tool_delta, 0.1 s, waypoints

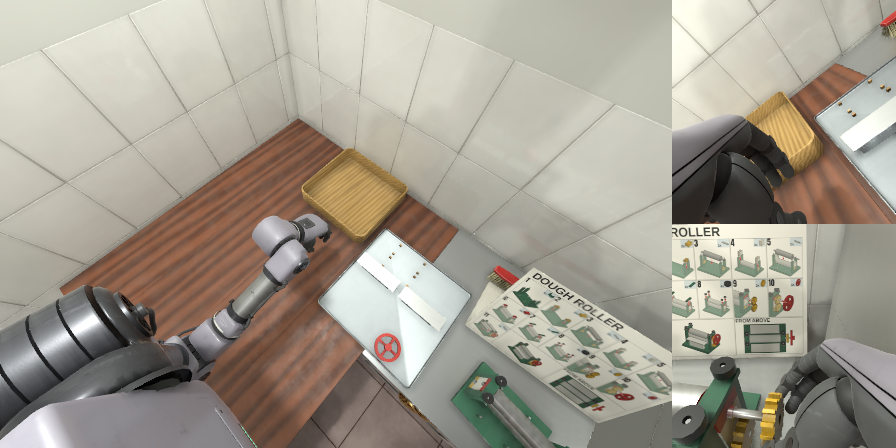R 586 828 -281, -36 83 43, 84 9 53, 37, tips 13 19 125, 23 74 126, 5 68 125, -11 40 64, -27 37 58. L -55 721 303, 0 100 0, -68 0 -73, 33, tips 15 -23 124, 23 -71 126, 5 -71 126, -11 -40 66, -27 -37 59. Base. Head 43 63. Camera 939, 0 89 45, 100 0 0

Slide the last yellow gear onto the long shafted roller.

R518497513500500500495t501504499i500496499m500499499r500500500l500501499 L499499500500500501501t500500500i500499500m500500499r500499499l500500500 B500500500
